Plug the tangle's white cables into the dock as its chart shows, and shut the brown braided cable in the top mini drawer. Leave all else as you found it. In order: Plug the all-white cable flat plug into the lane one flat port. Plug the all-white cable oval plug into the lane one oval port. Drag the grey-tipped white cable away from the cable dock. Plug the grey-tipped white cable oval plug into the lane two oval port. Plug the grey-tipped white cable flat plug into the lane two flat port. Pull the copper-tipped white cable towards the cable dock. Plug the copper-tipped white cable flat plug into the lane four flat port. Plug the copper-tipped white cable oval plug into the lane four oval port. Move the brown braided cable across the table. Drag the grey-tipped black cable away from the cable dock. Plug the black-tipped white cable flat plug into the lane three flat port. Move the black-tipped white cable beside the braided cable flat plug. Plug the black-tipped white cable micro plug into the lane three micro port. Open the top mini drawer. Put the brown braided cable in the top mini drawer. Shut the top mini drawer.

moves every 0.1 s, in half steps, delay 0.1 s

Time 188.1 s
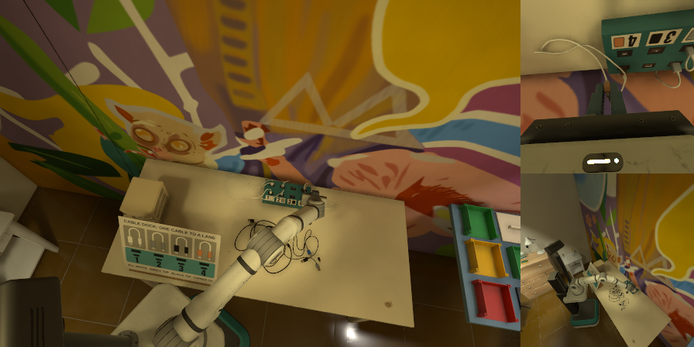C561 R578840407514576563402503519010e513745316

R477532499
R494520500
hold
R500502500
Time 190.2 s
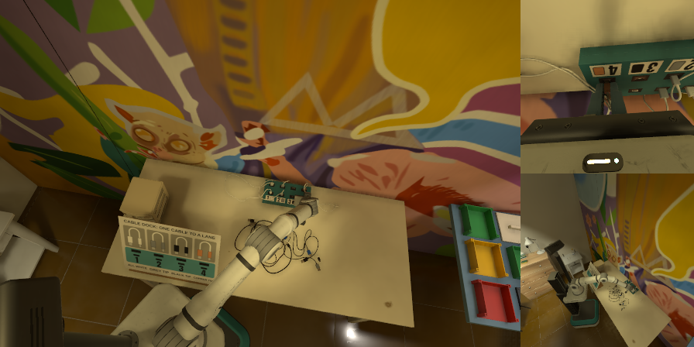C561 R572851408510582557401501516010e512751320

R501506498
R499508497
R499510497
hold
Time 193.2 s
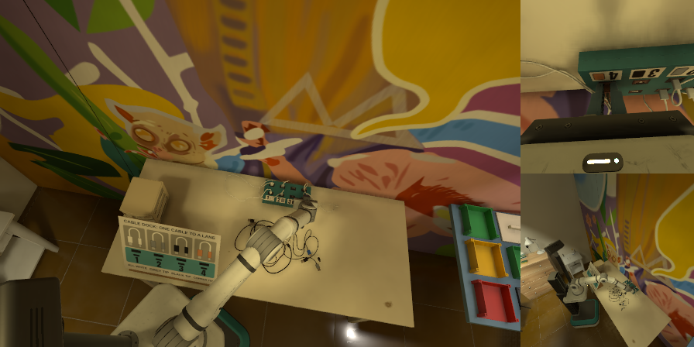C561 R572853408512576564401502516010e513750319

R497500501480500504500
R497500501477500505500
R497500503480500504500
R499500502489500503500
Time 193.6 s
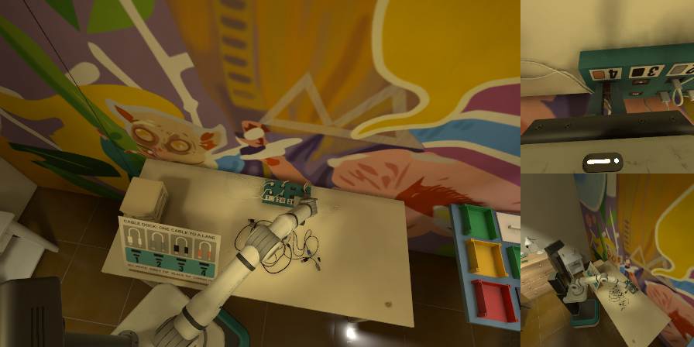C561 R572853408510584554401502516010e512752321

hold
R498500499499498502500
hold
hold
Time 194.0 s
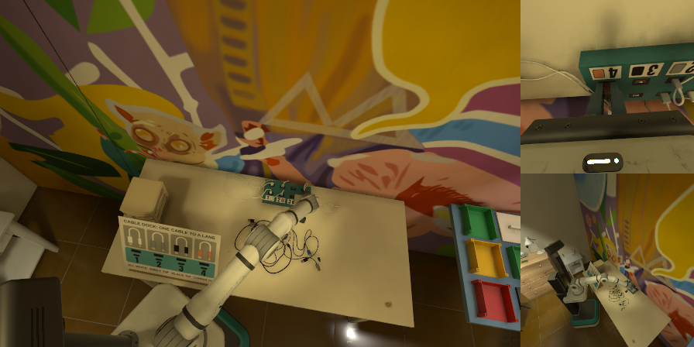C561 R572853408509587549401501516010e512753322

R498500499500500500500
R498498499
R498496499
hold
hold
R498496499500500500510
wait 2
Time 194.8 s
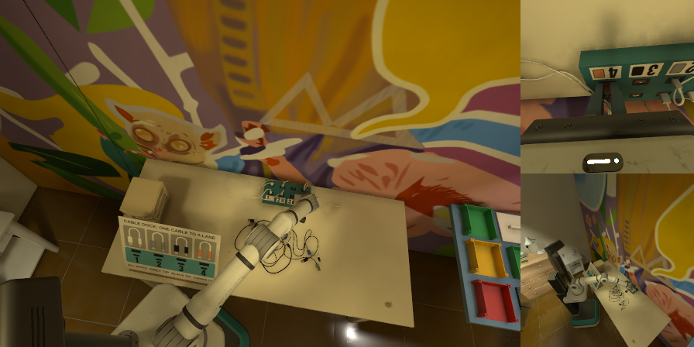C561 R572853408509587549401502516010e512753322

hold
R500498500
hold
hold
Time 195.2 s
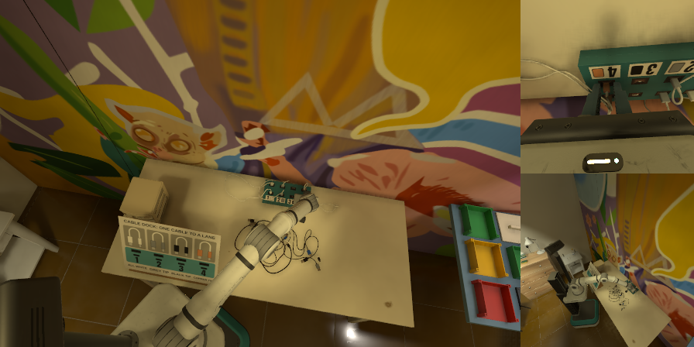C561 R572852408509587549401501516020e512753322

R500500500
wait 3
R499490497
R498480493
R497464484499502502500
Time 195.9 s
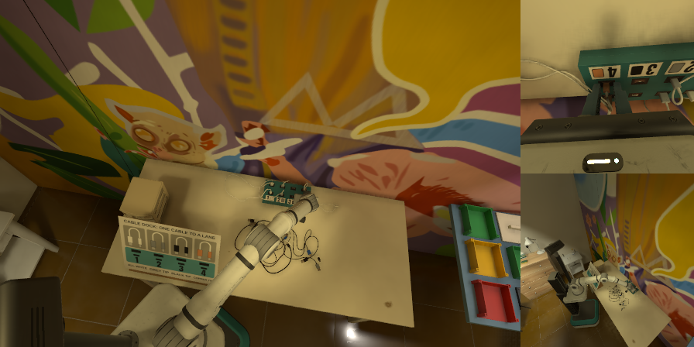C561 R572852408509587549401501516020e512752321

R494454479499504504504
R491446472497512509500
R485446463494522517510
R479452457491530527500
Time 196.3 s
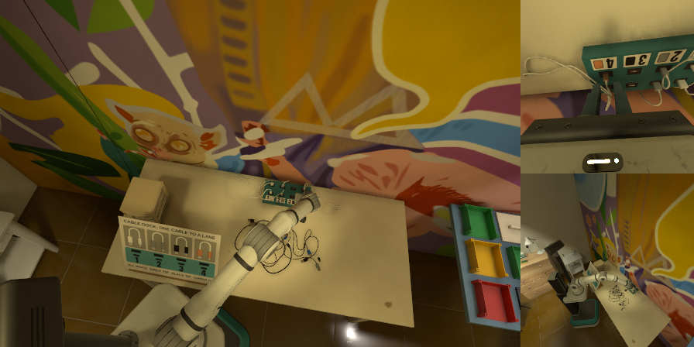C561 R571843404508587548402498520022e510743319

R475460454491538533507
R474464451490544537500
R472466451487546538507
R470466450487546538500
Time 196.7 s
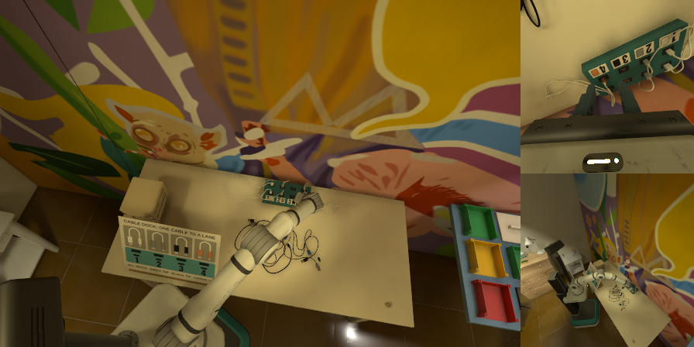C561 R566833394500591541414479547037e508732314

R470468450487546538507
R470472452487544540500
R468478451489544540506
R468490451489546539500
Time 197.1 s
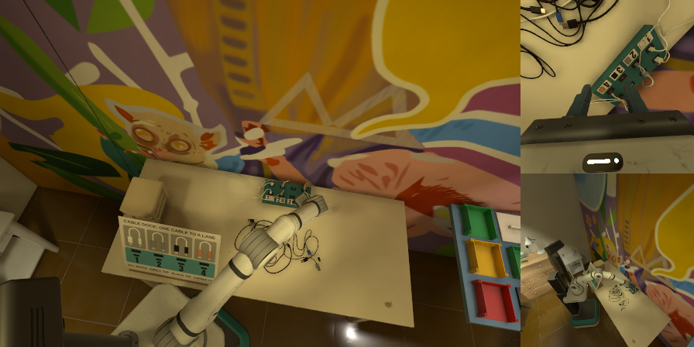C561 R560826383487593534443465574051e508725309

R465498453487546538507
R463510454487546538500
R463518454487546538507
R461520453489544539500
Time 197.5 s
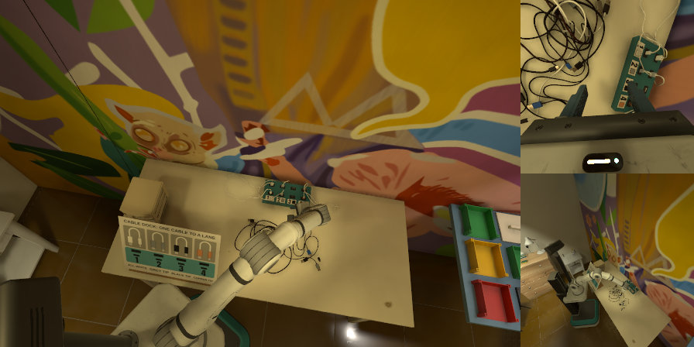C561 R552826373472590533484461591064e509722304

R463520454489544539506
R463520454487546538500
R463520454487546538507
R462518456489544539500
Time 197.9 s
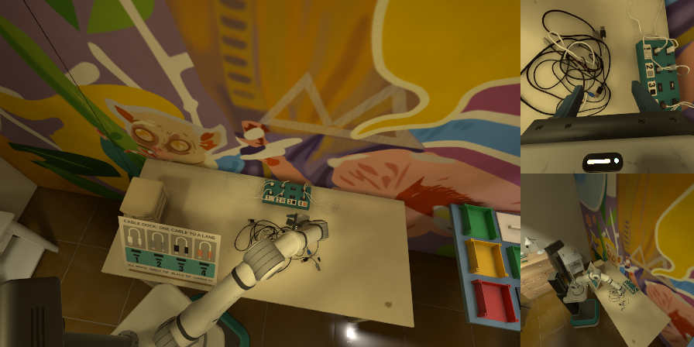C561 R544831363459583537526471592077e511720299

R466518457490544537505
R471516461489540532500
R475512468491532527500
R482508477494522519500
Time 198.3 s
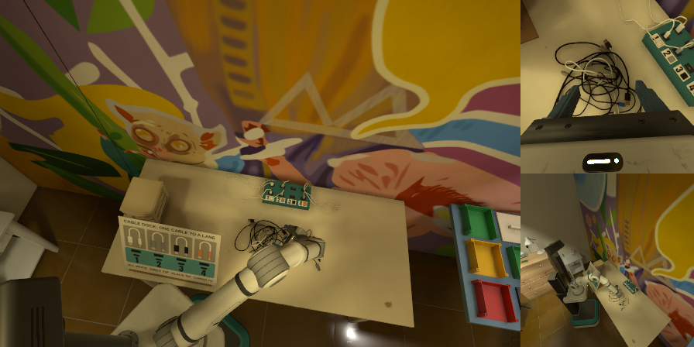C561 R537835353451574546560491579089e514720294

R488506485496514513500
hold
hold
R500500500500500500500
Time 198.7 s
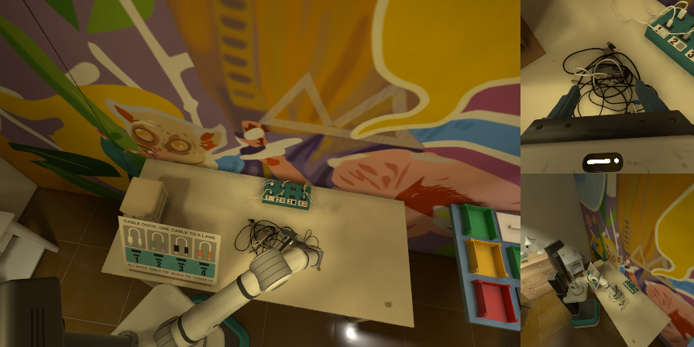C561 R534836350449571549570500571089e515720292

hold
R500500500500500500497
R498498506500494500500
R494498511500488500488
R491498520502480501500
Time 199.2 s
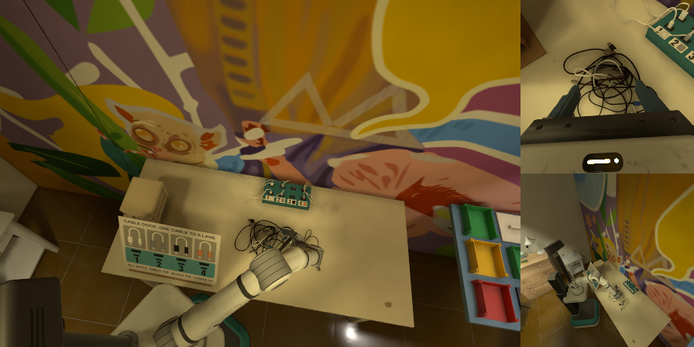C561 R534836351448571548568500573083e515720293

R488496530501470503484
R487494540501462503500
R483492545501456503481
R483494545501454503500
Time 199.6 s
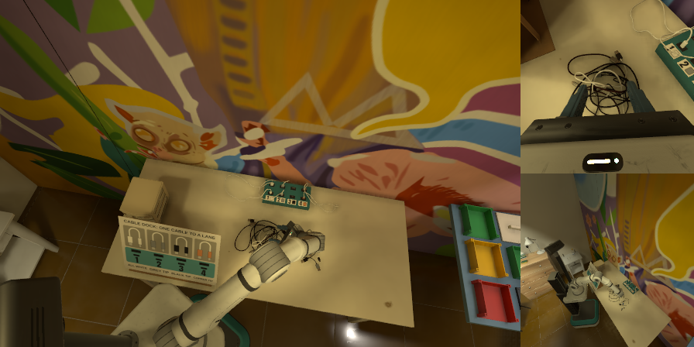C561 R531835358437570535548500588058e515725299

R482498542501454503481
R478506533501454503500
R476514521501454504486
R478520509501460503500
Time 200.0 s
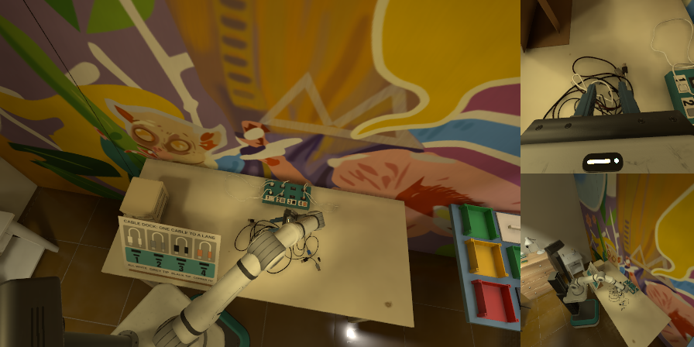C561 R527835366428568510515501599031e514736310

R480524502501466503496
R484520497501476503500
R491514497500484500500
R494506498
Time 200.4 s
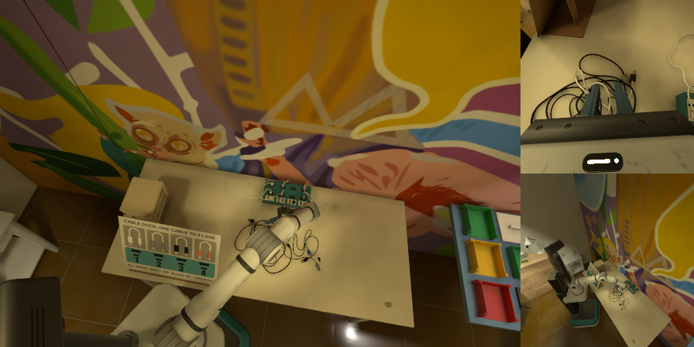C561 R523840366426567494492500600022e513745317

hold
R501500498
hold
hold
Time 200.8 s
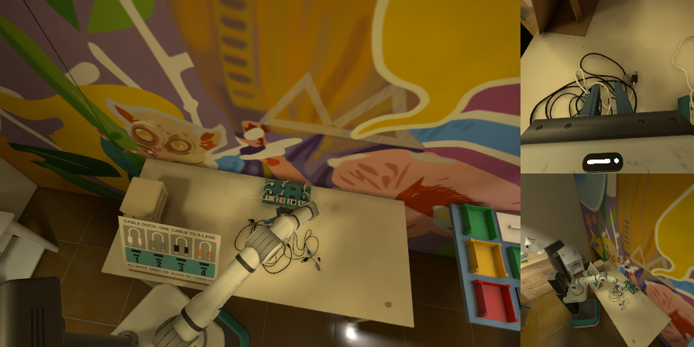C561 R522840366426567493490500600022e512745318

hold
R499508502500500500497
R499518502500500500494
R499530502
R501534503
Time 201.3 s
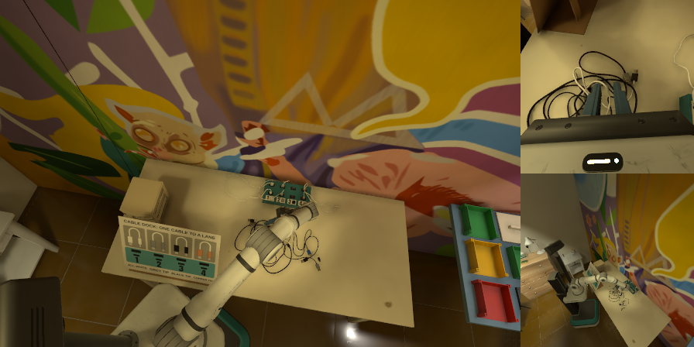C561 R522843366426567493490500600016e513747318

R501528503
R499518502
R500508500
hold
